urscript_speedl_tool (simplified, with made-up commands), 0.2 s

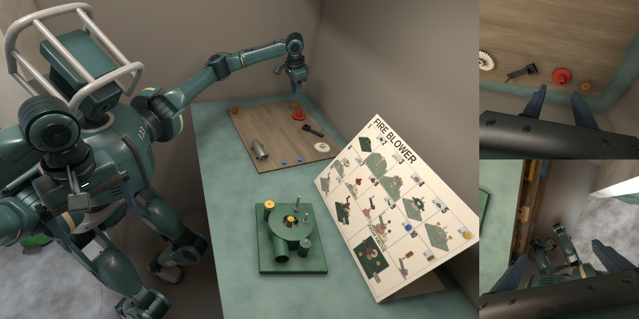R -253 430 320, -1 100 0, -73 0 -68, 110. L 238 587 1076, 17 98 6, -25 -2 97, 44. Base. Camera 733, 0 67 75, 100 -1 0

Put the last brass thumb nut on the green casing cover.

right: speedl(in_tool([0.000, 0.000, 0.000, 0.00, 0.00, 0.00]), a=5)
right: rq_move(0)
left: speedl(in_tool([-0.101, 0.194, 0.143, -0.21, -0.02, -1.37]), a=5)
left: rq_move(154)
set_base([0.000, 0.000, 0.00])
